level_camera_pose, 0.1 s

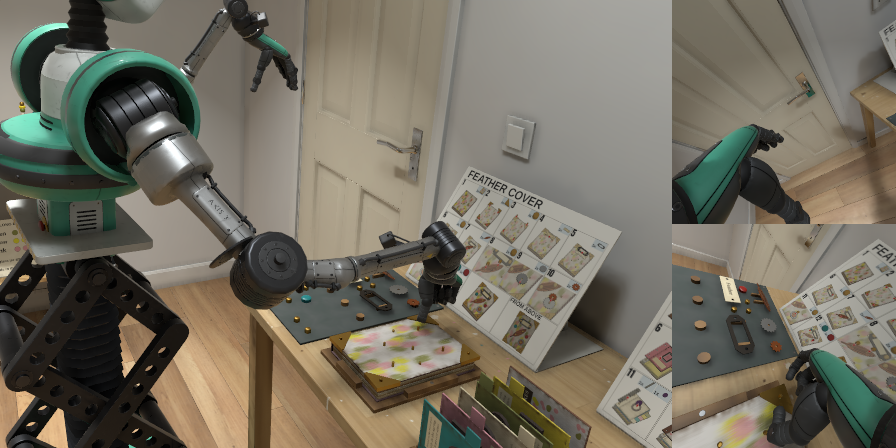R 217 611 1047, -8 100 -3, 32 6 95, 25, tips 17 19 107, 17 73 108, 6 45 63, -10 43 56, -22 42 51. L -141 268 1569, 0 100 0, -81 0 -58, 96, tips 15 12 123, 21 -106 124, 4 -106 125, -13 -107 122, -28 -104 102. Base. Camera 651, 2 38 93, 100 -7 0
R554653512492600497532506595025t500500500i500500500m500500500r500500500l500500500 L465567642500600500419500442096t500500500i500500500m500500500r500500500l500500500 B500500500

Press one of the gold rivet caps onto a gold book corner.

R550652512492600497532506594024t500501500m500499506r500498506l500499504
